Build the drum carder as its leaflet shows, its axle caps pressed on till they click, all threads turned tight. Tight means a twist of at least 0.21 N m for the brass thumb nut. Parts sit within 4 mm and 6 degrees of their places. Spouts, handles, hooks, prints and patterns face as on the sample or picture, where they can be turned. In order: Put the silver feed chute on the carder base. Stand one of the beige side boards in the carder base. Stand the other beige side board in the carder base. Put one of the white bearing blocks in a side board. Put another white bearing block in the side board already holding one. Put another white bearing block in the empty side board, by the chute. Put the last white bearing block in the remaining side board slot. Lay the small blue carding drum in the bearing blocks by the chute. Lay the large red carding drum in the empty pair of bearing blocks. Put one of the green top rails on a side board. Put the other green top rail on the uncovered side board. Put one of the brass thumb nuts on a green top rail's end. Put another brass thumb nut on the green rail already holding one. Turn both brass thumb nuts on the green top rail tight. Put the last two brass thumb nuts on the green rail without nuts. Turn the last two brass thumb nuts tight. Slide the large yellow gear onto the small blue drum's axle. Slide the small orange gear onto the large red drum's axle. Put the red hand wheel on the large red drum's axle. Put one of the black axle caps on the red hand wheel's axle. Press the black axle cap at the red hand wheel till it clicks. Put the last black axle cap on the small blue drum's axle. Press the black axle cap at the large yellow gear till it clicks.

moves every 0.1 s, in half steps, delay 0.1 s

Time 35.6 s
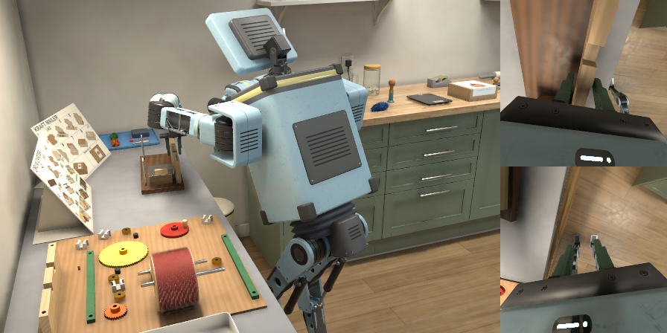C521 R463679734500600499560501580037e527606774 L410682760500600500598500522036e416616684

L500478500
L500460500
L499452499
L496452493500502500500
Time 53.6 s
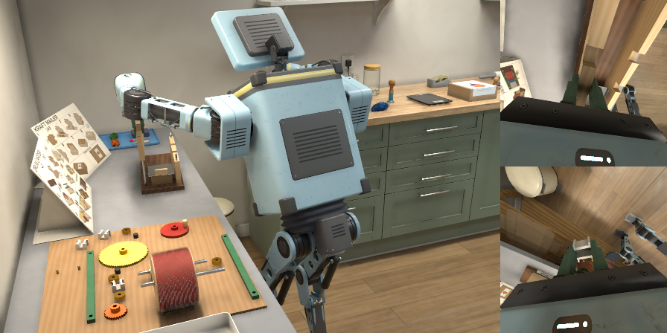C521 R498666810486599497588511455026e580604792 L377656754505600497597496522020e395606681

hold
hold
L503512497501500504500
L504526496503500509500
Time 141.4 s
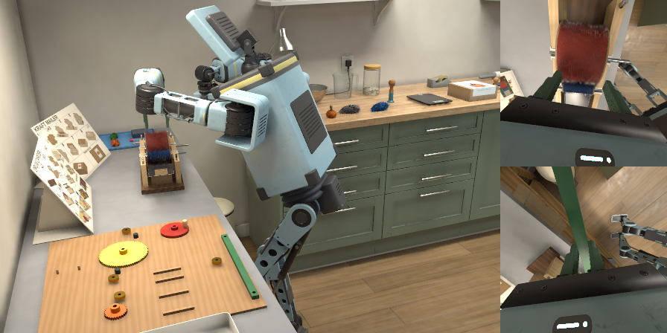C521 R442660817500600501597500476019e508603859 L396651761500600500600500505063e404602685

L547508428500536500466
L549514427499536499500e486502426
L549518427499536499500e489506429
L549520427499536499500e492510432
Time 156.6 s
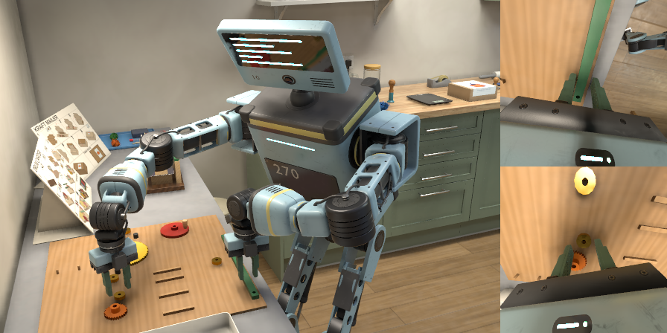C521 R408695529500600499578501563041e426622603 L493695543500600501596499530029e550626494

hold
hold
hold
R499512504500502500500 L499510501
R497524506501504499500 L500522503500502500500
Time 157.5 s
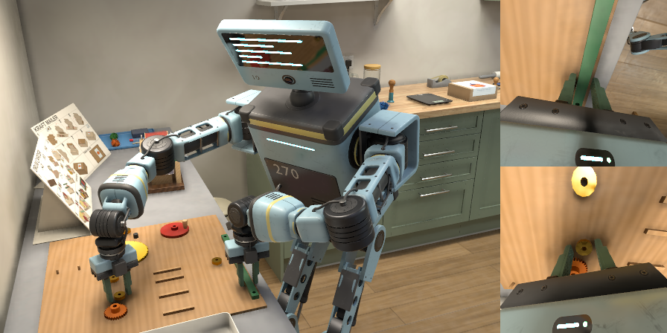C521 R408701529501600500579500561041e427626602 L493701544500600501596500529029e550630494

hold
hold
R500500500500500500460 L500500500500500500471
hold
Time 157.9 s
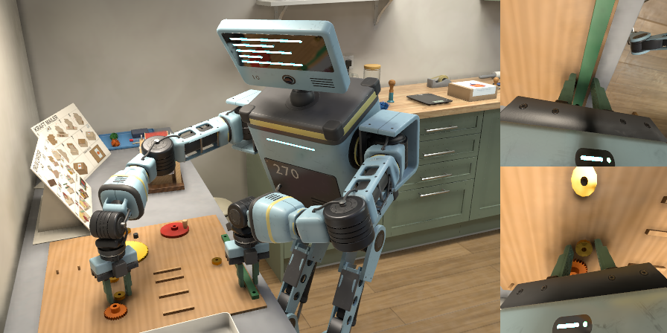C521 R408701529500600499579500562027e427626602 L493701544500600501596500529020e550630494

hold
hold
R500496500 L500496500
R500484500 L499484499
R500470500500498500500 L499470499500498500500
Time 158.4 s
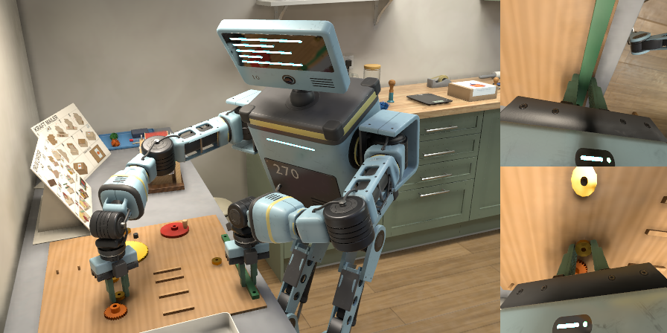C521 R408699529500600499579500562027e427625602 L493700544500600501596500529019e550629494

R497456503500492500500 L494458497500494500500
R491446508500486500500 L489448494500488500500
R480436522500476500500 L473436487501478499500
R467434538500468500500 L459426479501468499500
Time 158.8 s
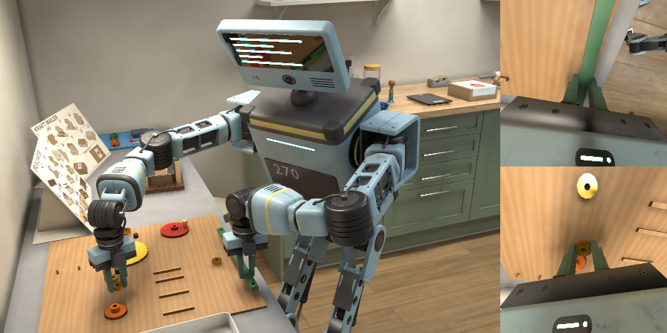C521 R406690531500600499574500567027e424619606 L491691543500600500594500535019e549624494

R457436548500466500500 L446424474500464500500
R452440551500464500500 L438428471500464500500
R449444553500464500500 L435432468500464500500
R450446555500464500500 L434434467500464500500
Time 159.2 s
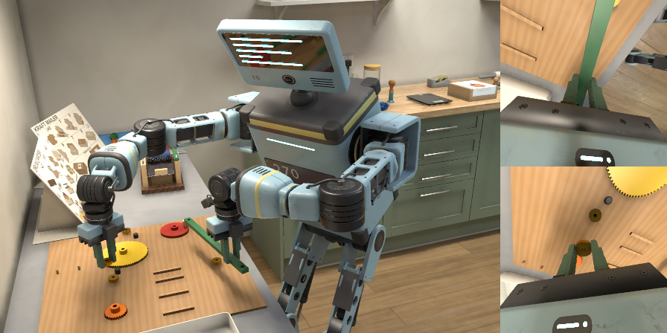C521 R397677541500600499554501584027e418612616 L479675537501600501581499558019e543616497

R450446555500466500500 L432436466499464501500
R450446555500466500500 L432436466499464501500
R449448553501464499500 L434436467500464500500
R447448555500464500500 L435438468500466500500
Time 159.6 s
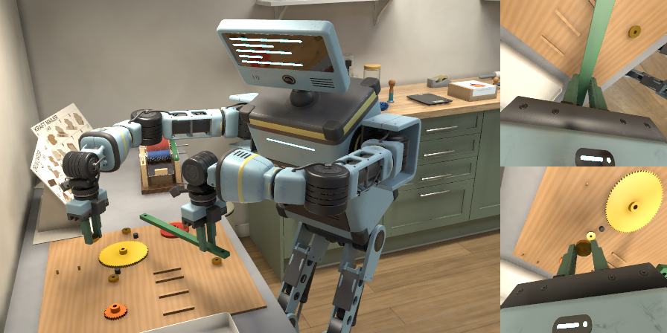C521 R384664554500600499527501596027e415608625 L462660528501600501560499580019e535609504

R449448556501464501500 L445448473499472501500
R450448555501466501500 L458460480499478501500
R459456544500470500500 L477480489499488501500
R469466534500470500500 L493494496
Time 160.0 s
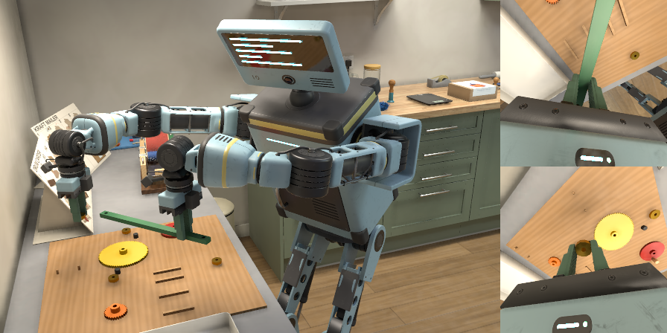C521 R374653565500600499502501600027e414604631 L453651524501600500546499589019e528604510

R484482518500446500500
R494494506500416500500e501492501
R500500500501402501500
R500500500501398501500
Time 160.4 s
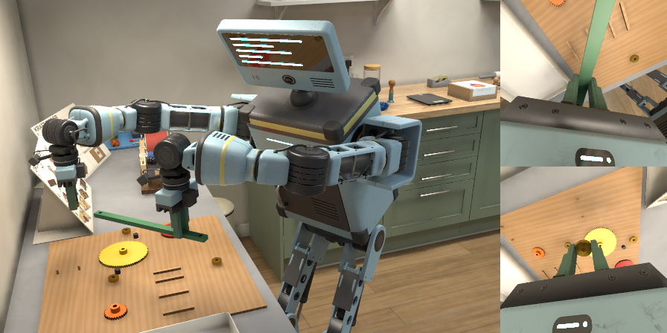C521 R371651567500600500451500587027e414602632 L453651524501600500546500589019e528604510

R500500500500398500500
R500500500500398500500
R500500500500398500500
R501500501500398500500
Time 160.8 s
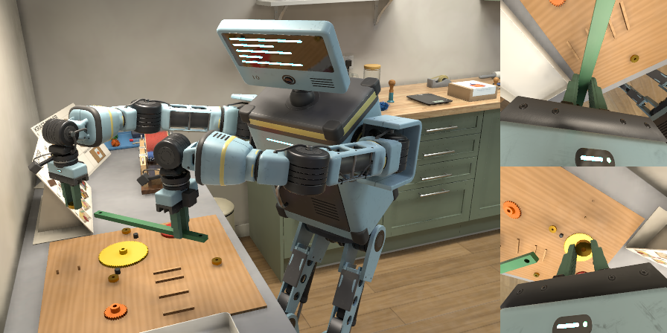C521 R371651567500600500404500529027e414603632 L453651524501600500546500589019e528604510

R500500500500398500500
R500500500500398500500
R500500500500398500500
R500500500500398500500
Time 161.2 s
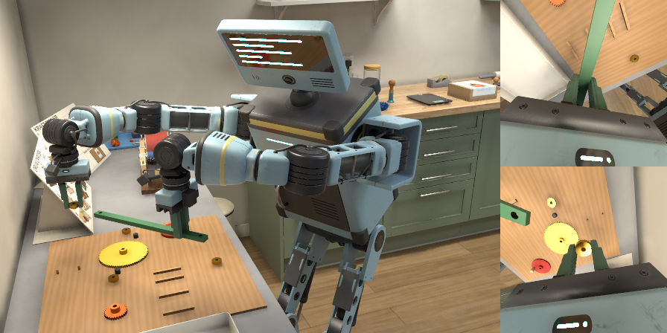C521 R371651567499600500410499456027e413604632 L453651524501600500546500589019e528604510

R500500500500398500500
R500500500500398500500e500498500
R499500501500398500500
R500498500500398500500
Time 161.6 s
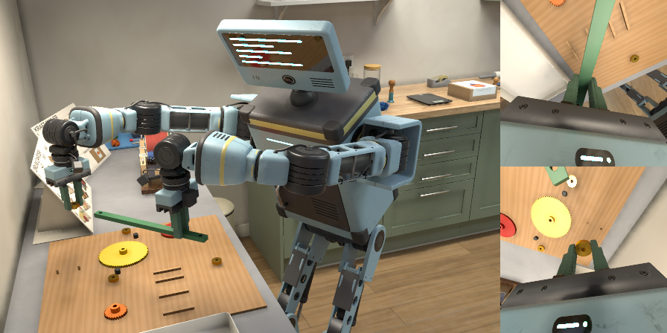C521 R371651567499600500456499410027e413604633 L453651524501600500546500589019e528604510

R500500500500398500500
R500500500500398500500
R500500500501398501500
R500498500501404501500
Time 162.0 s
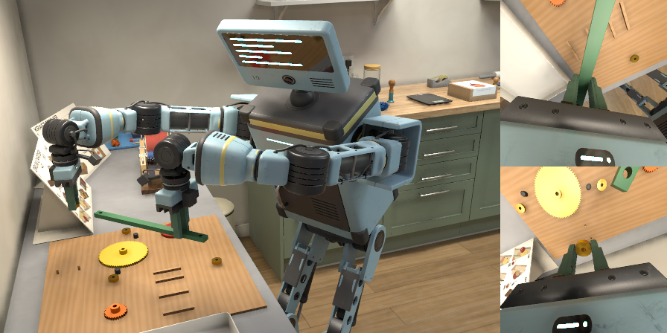C521 R371651567500600499530499404027e413605632 L453651524501600500546500589019e528604510

R500498500500440500500
R500500500500478500500
hold
R500500500
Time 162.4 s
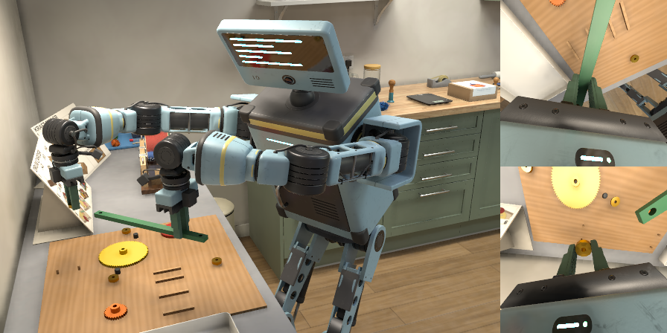C521 R371651567499600500562500421027e413605632 L453651524501600500546500589019e528604510

hold
B498496495
B496490486
B493483477
R496500507499500499500 B490476469
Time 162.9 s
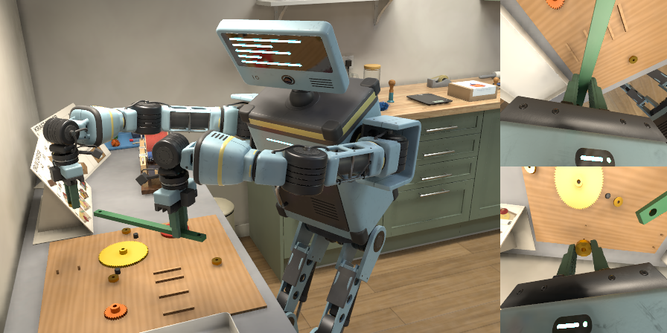C521 R368651577499600500559501419027e412605641 L448651530501600500549500587019e522604515

B487471463
B485468458
B485467456
B485468456
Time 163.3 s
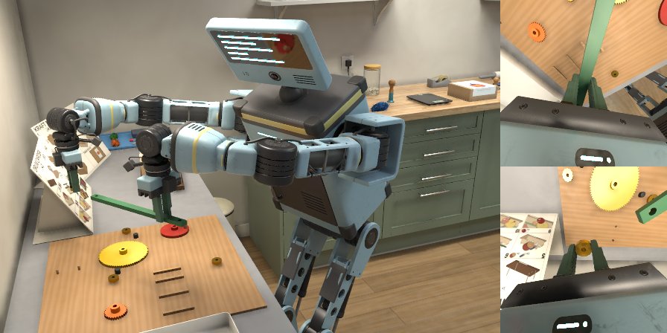C521 R359651608500600499550500413027e410605671 L434651554501600500558500582019e504604533

B486470459
B488473463
B491478470
B493484479
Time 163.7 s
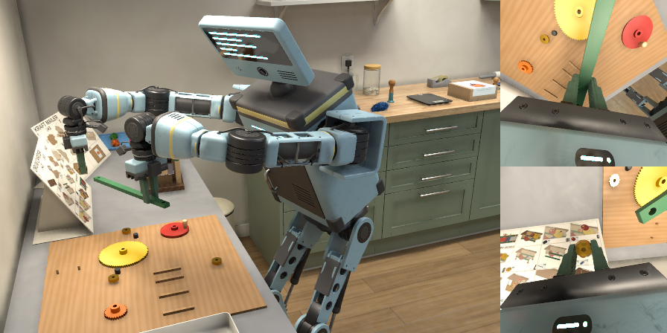C521 R354651644499600499540499408027e412605698 L422651581501600499567500574019e490604550

B496491488
B499496494
B500495493
B499488486
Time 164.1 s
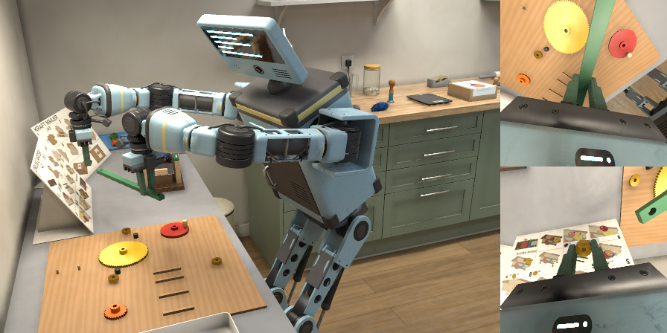C521 R353651655499600500536500407027e412605705 L418651589501600500570500572019e486604555

L499500504 B498481476
B496474468
B496470463
B496467460
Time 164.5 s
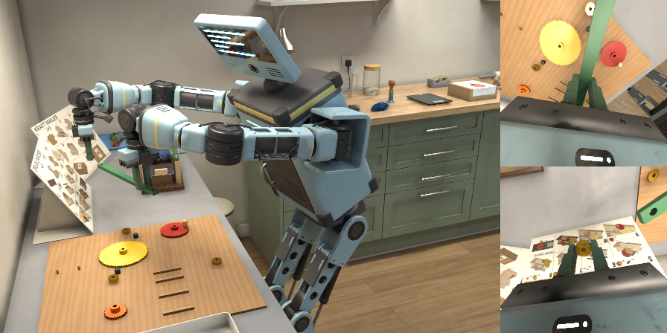C521 R350651681499600500528500404027e413605725 L409651610501600500576500565019e474604569

B495466458
B495466458
B496468460
B496472464
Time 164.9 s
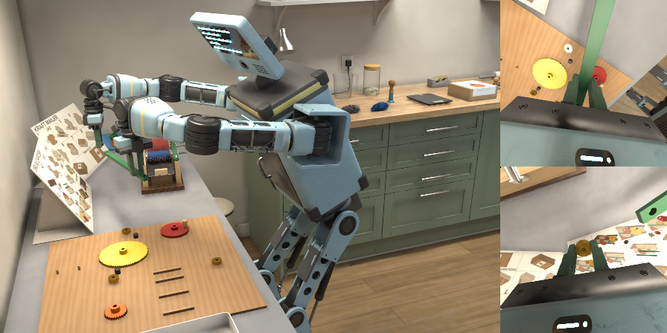C521 R349651718499600499516500401027e418605754 L399651640501600499583500555019e458604591

B497476470
B498482478
B499489486
B499495493
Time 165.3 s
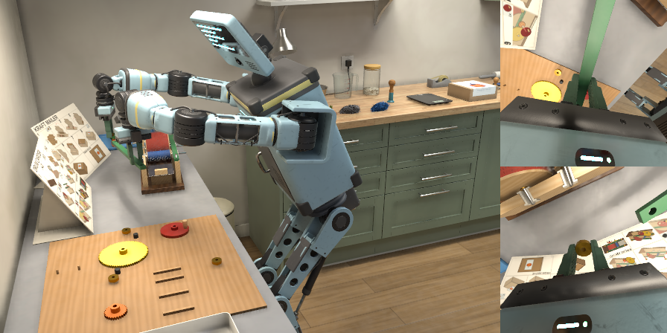C521 R351651738499600499509499400027e422605770 L396651657501600499587500549019e451604605

B500496494
B502491489
B503483480
B504476472
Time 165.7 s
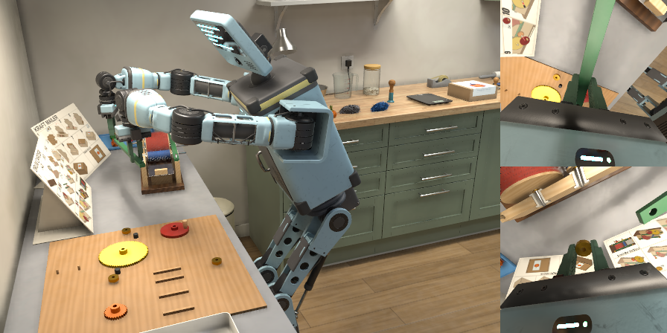C521 R352650744499600500506500400027e423605777 L394651662500600500588500547019e447604611

B505471465
B505468461
B505466459
B505466458
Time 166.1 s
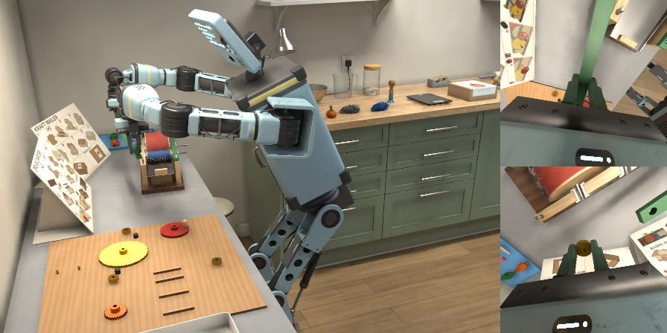C521 R355651780499600500494500400027e429605801 L387651693501600499593500536019e434604633

B505467459
B505470463
B504474469
B503480475
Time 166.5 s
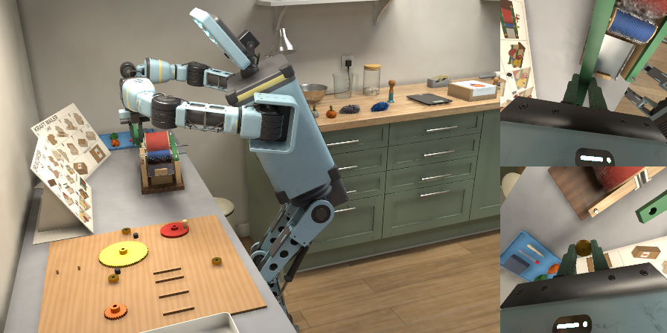C521 R360651809499600500484499401027e438605823 L384651719501600499596500526019e424604657

B502487483
B501494492
hold
hold
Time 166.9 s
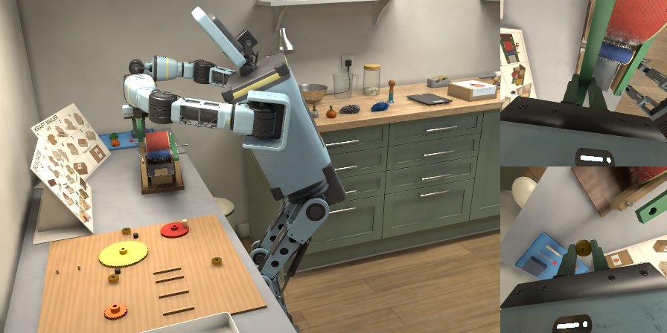C521 R364651820499600500480500402027e441605829 L383651729500600499598500522019e422604663

hold
hold
hold
hold
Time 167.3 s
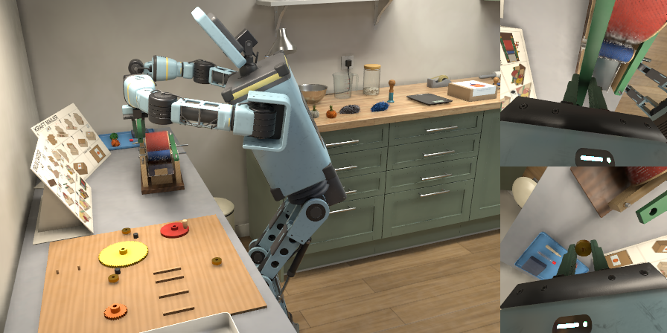C521 R364651820499600500480500402027e441605829 L383651729500600499597500522019e422604663

hold
L500518497
L501538496
L501550496
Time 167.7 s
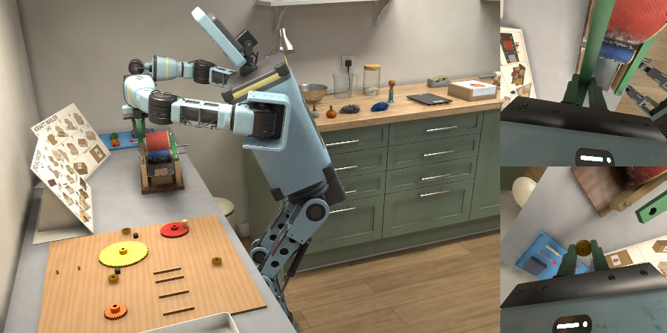C521 R364651820499600500480500402027e441605829 L383654729500600499598500522019e421607662

L500546494
L501540496
L500528497
L500516500
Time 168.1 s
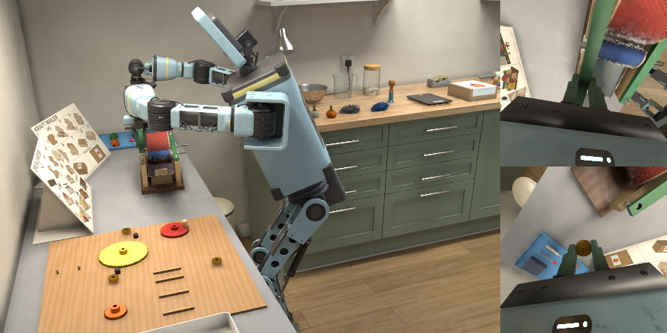C521 R364651820499600500480500402027e441605829 L384664728500600499597500522019e421611661

L499508501
hold
hold
hold
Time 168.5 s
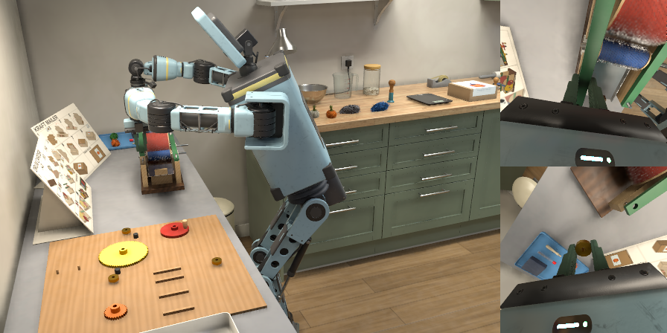C521 R364651820499600500480500402027e441605829 L384665728500600499597500522019e421612661

L500506500503500503500
L499512501504500504500
L499514499504500504500
L499510499
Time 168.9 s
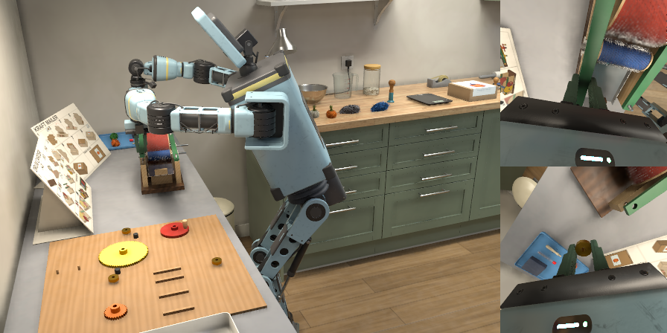C521 R364651820499600500480500402027e441605829 L383667728498600501598502522019e420613659

L501508499501500504500
L504508499501498504500
L504510499504498501500
L501512499504498501500
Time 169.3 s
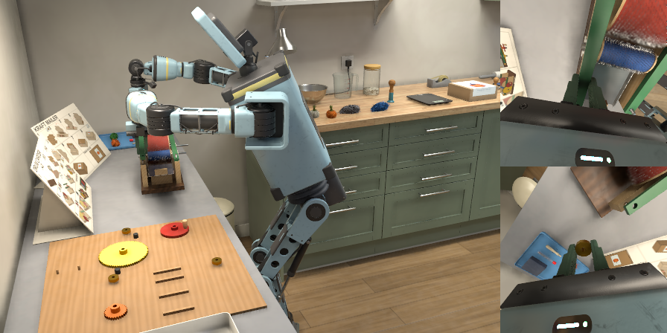C521 R364651820499600500480500402027e441605829 L384669727496600503597503523019e420614657

L500512500504500501500
L500510500503500500500
L499508501
L499504501499500499500
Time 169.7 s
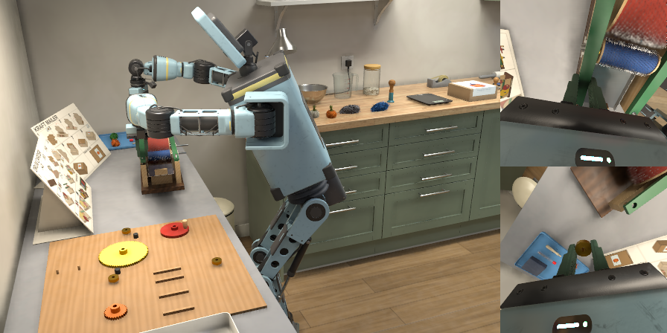C521 R364651820499600500480500402027e441605829 L384671728496600505597503523019e420615656

L499502501497504500500
L501504501
L501506501497502500500
L501508499496502499500
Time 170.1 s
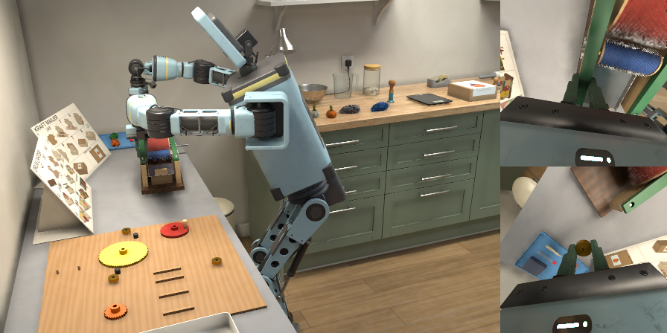C521 R364651820499600500480500402027e441605829 L384672728496600503598504522019e420615657

L500510500496502496500
L500508500497502494500
L500506500497500494500
L500504500499500496500
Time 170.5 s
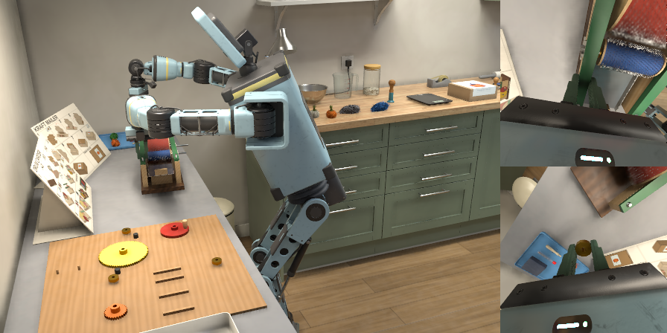C521 R364651820499600500480500402027e441605829 L384674728500600500598500521019e420616659

hold
hold
L500502500501498499510
hold
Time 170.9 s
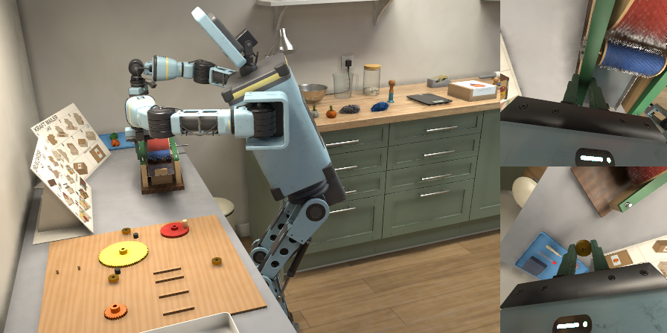C521 R364651820499600500480500402027e441605829 L384674728501600500598499522027e421616660

hold
hold
L500496500
L500478500
L500460494500500500512
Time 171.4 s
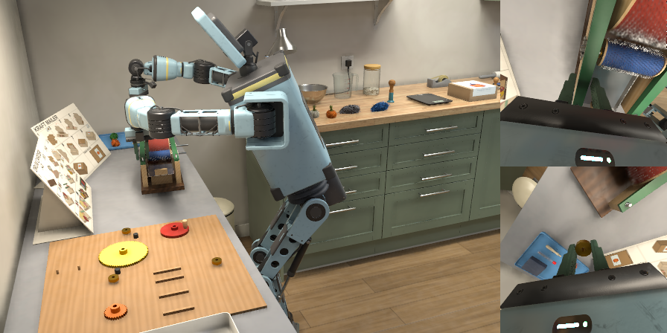C521 R364651820499600500480500402027e441605829 L384672728501600501598499522029e421616660

L502450470
L503452441
L505470414
L508492397
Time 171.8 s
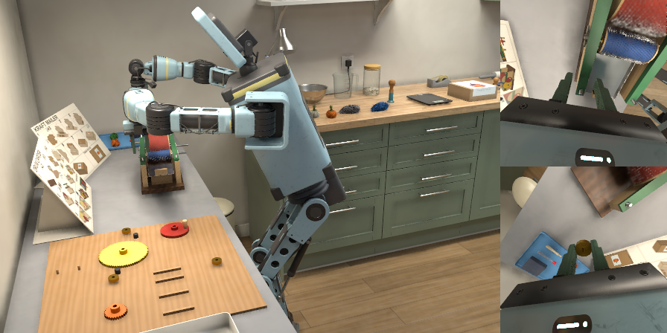C521 R364651820499600500480500402027e441605829 L384663717501600501598499522041e421611648

L506508390500500500500
L506512390
L509514390500496500500
L508516391499488499500
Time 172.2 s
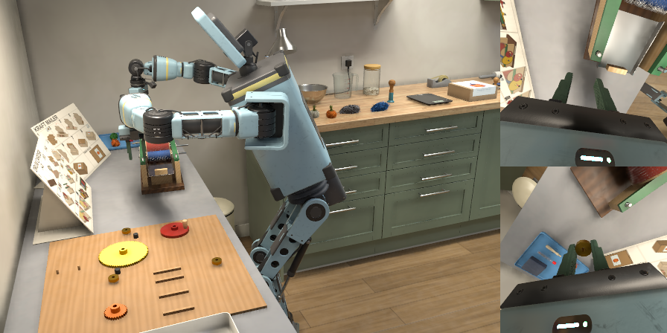C521 R364651820499600500480500402027e441605829 L386665696500600501597500522041e425613626

L506516398499476499500
L506514407499468499500e536500428
L506510418500464500500
L505508425500462500500
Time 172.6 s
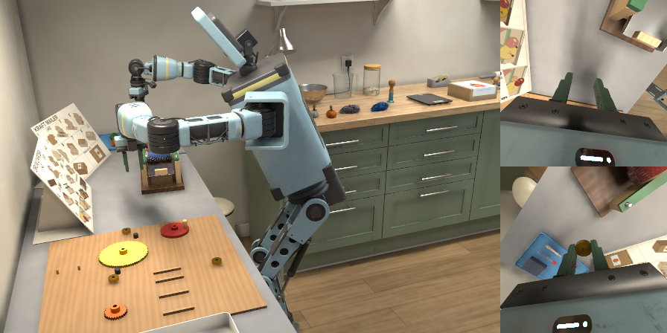C521 R364651820499600500480500402027e441605829 L387668675501600500592499540041e433614610

L505512428500462500500
L505510428500462500500
L506510429499462499500
L505510428499462499500
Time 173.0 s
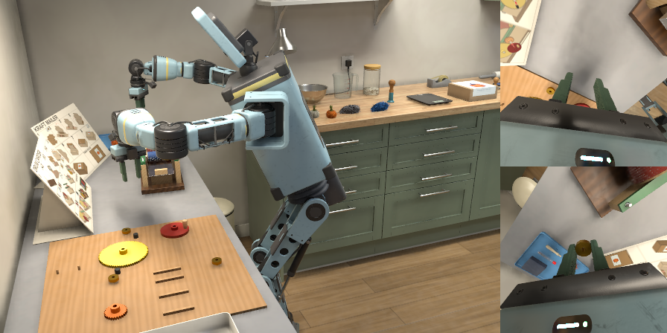C521 R364651820499600500480500402027e441605829 L389670657501600501574499567041e440615600

L505510428500462500500
L505508428500462500500
L506508429500462500500
L506510429500462500500
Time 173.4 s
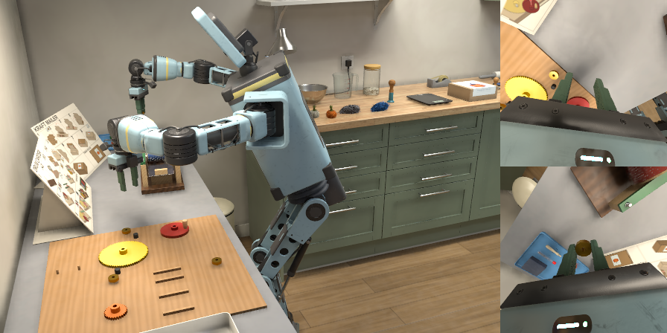C521 R364651820499600500480500402027e441605829 L390672644501600501555499583041e448616591

L505510428500462500500
L505510428499462499500e533496473
L505510428499462499500
L505510428499462501500
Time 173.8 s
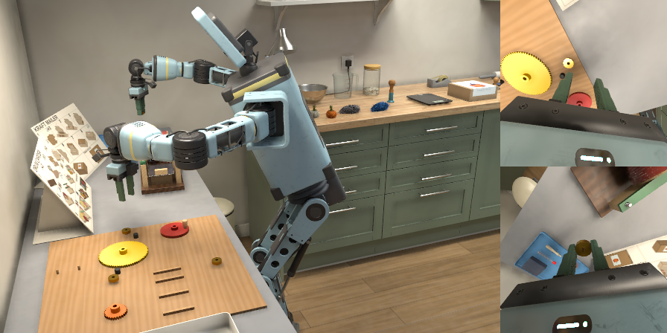C521 R364651820499600500480500402027e441605829 L391675626501600501526499597041e456617585

L505508428499462501500
L506510429500462500500
L505510428500462500500
L505510428500462500500
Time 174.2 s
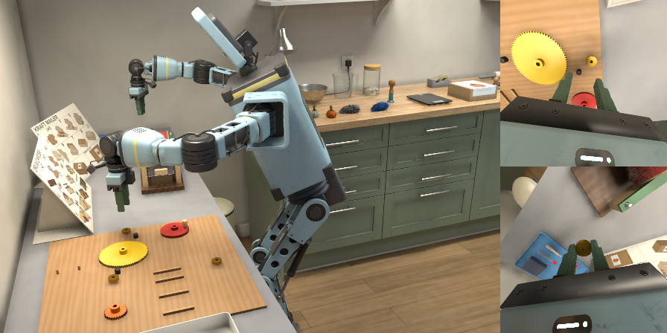C521 R364651820499600500480500402027e441605829 L392677611500600501497499600041e463617581

L506510429500462500500
L506510429500462500500
L505510428500462500500
L505510428499462499500
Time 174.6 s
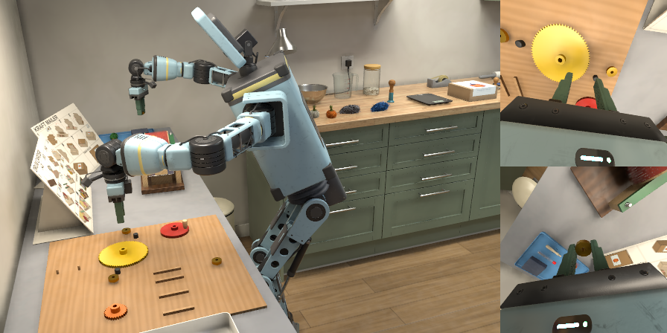C521 R364651820499600500480500402027e441605829 L393679595500600501469499595041e468618578

L505510428499462499500
L505510428499462501500e511494494
L505512422499464501500
L506512412500468500500
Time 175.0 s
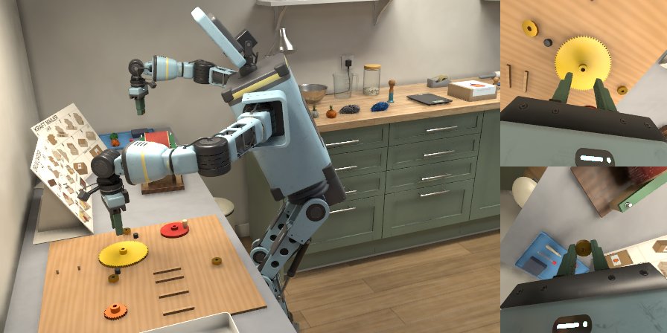C521 R364651820499600500480500402027e441605829 L394681579500600500444500583041e471618577

L509520401500480500500
L508524397499492501500
L506538407
L505548425
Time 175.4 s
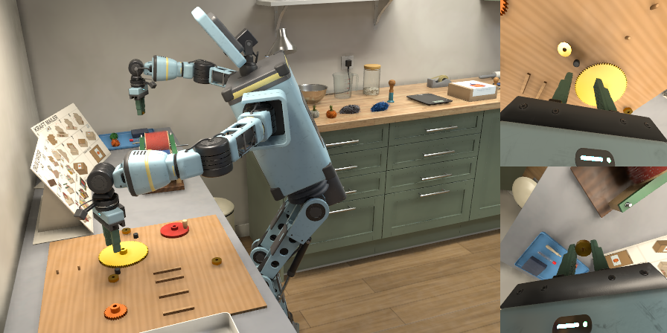C521 R364651820499600500480500402027e441605829 L396685560500600500436500577041e470620577

L502548453500500500500
L500540477
L499524493
L501510499
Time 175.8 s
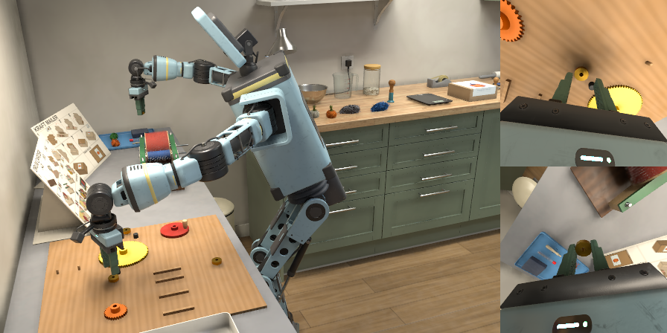C521 R364651820499600500480500402027e441605829 L397695551501600500436500577041e466623579

L500502500
hold
hold
hold
L503506500
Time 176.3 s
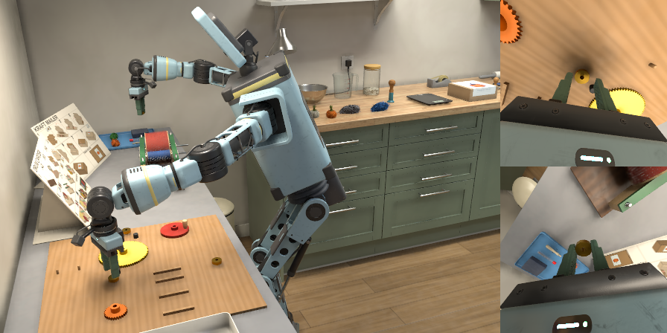C521 R364651820499600500480500402027e441605829 L397695551500600500436500577041e466623579

L504510499
L504514499
L503516500
L500520500499500501500
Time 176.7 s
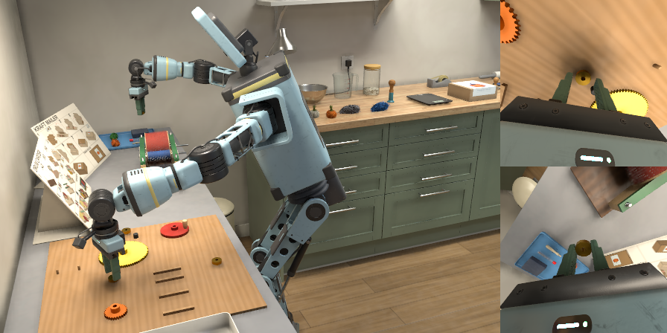C521 R364651820499600500480500402027e441605829 L397698551500600500436500577041e466624579

L500522500
hold
L500504500
hold
